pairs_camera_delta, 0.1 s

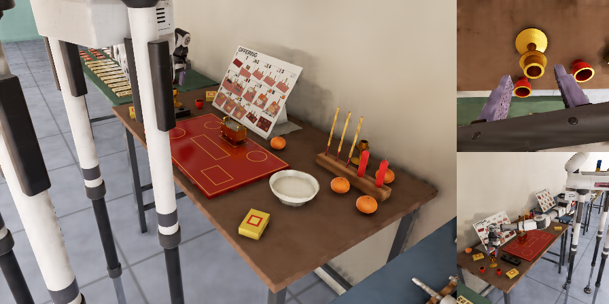R -244 -315 1583, -20 74 64, -67 37 -64, 56. Base. Camera 631, 1 -87 -50

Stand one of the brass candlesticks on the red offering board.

position x=-5 y=+17 z=+13 rotation rx=-0.5 ry=-0.1 rz=+0.1 grip=-40 | base forward=+0 left=+0 turn_left=+0.0
